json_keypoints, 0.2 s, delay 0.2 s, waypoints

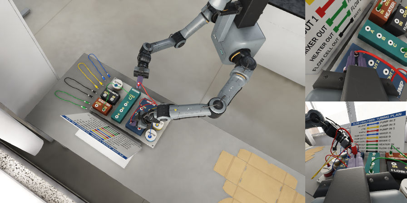R 667 164 924, 40 92 0, 92 -40 0, 4. L 746 363 837, 54 -24 -80, -40 -92 0, 12. Base. Camera 810 874 2249, -14 -40 -91, -97 24 4
{"right": {"points": [619.5, 53.4, 924.6, 655.9, 168.4, 924.1, 677.9, 158.9, 924.2]}, "left": {"points": [681.1, 391.5, 933.5, 740.2, 348.5, 837.0, 752.7, 377.6, 836.9]}, "base": [0.0, 0.0, 0.000]}

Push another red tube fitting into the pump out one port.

{"right": {"points": [618.1, 53.0, 924.3, 656.5, 167.2, 923.5, 674.9, 159.3, 923.9]}, "left": {"points": [679.5, 392.0, 920.3, 739.2, 355.8, 822.1, 747.0, 374.2, 822.2]}, "base": [0.1, -0.1, 0.000]}
